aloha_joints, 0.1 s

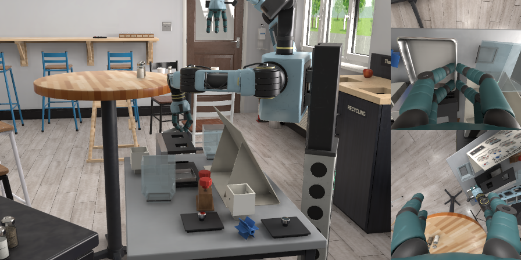R joints -17 146 53 78 143 -114 -54, 387 -229 571, 0 0 -100, 0 100 0, 112, tips 19 -66 131, 19 66 131, -19 66 131, -19 -66 131. L joints 88 -4 -98 57 -79 81 -91, 485 -81 146, -13 -8 -99, -87 -48 15, 0, tips 19 6 129, 19 -6 131, -19 -7 131, -19 5 130. Torso joints 674. Base. Camera -195 1633 633, 33 -91 -26, -94 -34 1
[1.531, -0.073, -1.719, 0.995, -1.373, 1.418, -1.592, 0.00, 0.019, 0.006, 0.129, 0.019, -0.006, 0.131, -0.019, -0.007, 0.131, -0.019, 0.005, 0.130, -0.296, 2.550, 0.930, 1.358, 2.489, -1.997, -0.945, 1.00, 0.019, -0.066, 0.131, 0.019, 0.066, 0.131, -0.019, 0.066, 0.131, -0.019, -0.066, 0.131, 0.674, 0.000, 0.000, 0.000]

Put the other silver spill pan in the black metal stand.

[1.578, 0.038, -1.594, 1.122, -1.182, 1.540, -1.596, 0.00, 0.019, -0.021, 0.111, 0.019, 0.036, 0.092, -0.019, 0.035, 0.092, -0.019, -0.035, 0.093, -0.296, 2.548, 0.929, 1.363, 2.488, -1.995, -0.943, 1.00, 0.019, -0.066, 0.131, 0.019, 0.066, 0.131, -0.019, 0.066, 0.131, -0.019, -0.066, 0.131, 0.675, 0.000, 0.000, 0.000]
